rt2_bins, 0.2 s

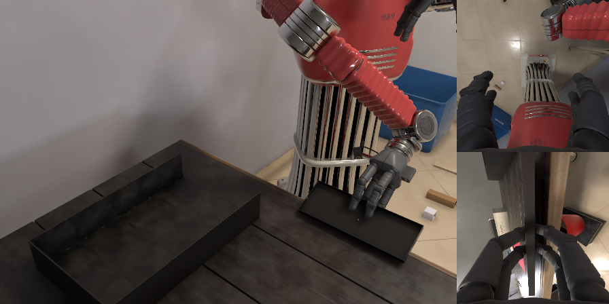R 613 -137 35, 61 -64 -47, -33 33 -88, 0, tips 18 -6 146, 18 7 146, -18 6 146, -18 -6 145. L 343 74 318, 0 0 -100, 0 -100 0, 126, tips 18 74 147, 18 -74 147, -18 -74 147, -18 74 147. Camera 1345 -476 660, -84 7 -54, 8 100 0

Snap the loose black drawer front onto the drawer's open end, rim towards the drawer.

0 115 106 138 148 150 129 255 128 128 128 128 128 128 128 128 128 128 128 128 128 128 128 128 128 128 0 128 128 128 128 128 128 128 128 128 128 128 128
